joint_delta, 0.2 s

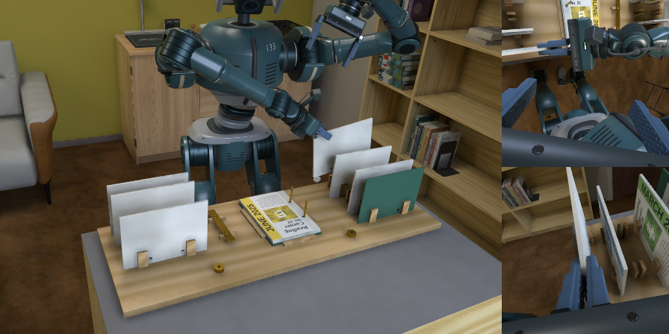R joints 112 9 -120 109 -14 6 116, 339 172 1038, -9 83 -55, 99 11 -1, 5. L joints 117 60 -63 120 -48 97 -115, 293 166 1268, 11 -41 -90, -21 -90 38, 110. Torso joints 422. Base. Camera 1456 -485 1609, -82 31 -48, 32 94 6

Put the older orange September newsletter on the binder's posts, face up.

R432607551549490494465495 L500500500500500501500500
